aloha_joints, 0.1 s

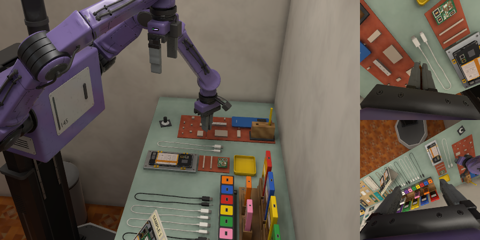R joints 143 -2 76 58 93 134 -168, 419 60 493, 0 0 -100, 0 100 0, 94. L joints 138 -3 -20 111 39 -38 123, 454 358 85, 0 1 -100, -48 -88 -1, 7. Torso joints 749. Base. Camera 837 -819 955, -32 76 -56, 92 39 0
[2.405, -0.057, -0.351, 1.934, 0.684, -0.662, 2.141, 0.08, 2.490, -0.033, 1.323, 1.021, 1.631, 2.333, -2.939, 1.00, 0.749, 0.000, 0.000, 0.000]

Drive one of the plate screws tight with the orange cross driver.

[2.470, -0.193, -0.214, 2.046, 0.739, -0.614, 2.231, 0.00, 2.489, -0.032, 1.324, 1.022, 1.631, 2.331, -2.937, 1.00, 0.749, 0.000, 0.000, 0.000]
